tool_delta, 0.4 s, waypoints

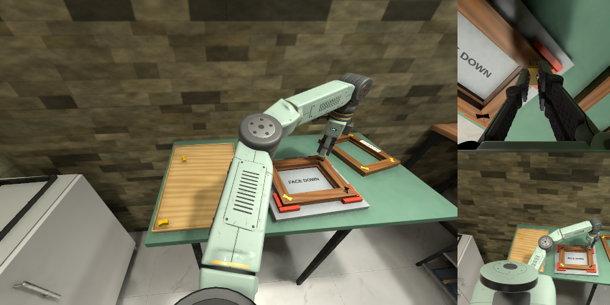R 369 405 511, 0 100 0, 59 0 80, 12. Base. Camera 489, 0 62 78, 100 0 0

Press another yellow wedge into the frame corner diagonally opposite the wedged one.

R500501518499499500495
